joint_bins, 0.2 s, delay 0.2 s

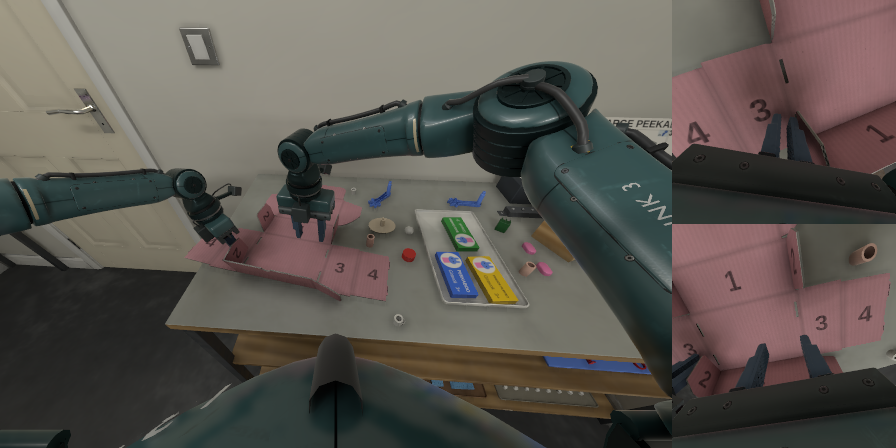R joints 106 -4 -117 70 116 -70 78, 487 61 100, 1 -1 -100, -22 -98 0, 45. L joints 94 50 -114 86 109 -63 -14, 501 261 25, -3 -25 -97, -68 -70 20, 10. Torso joints 329. Base. Head 0 43. Camera 112 1 482, 73 0 -68, 0 -100 0

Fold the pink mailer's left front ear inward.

145 132 125 170 120 143 161 0 129 117 127 112 131 123 152 56 127 128 128 128 128 128
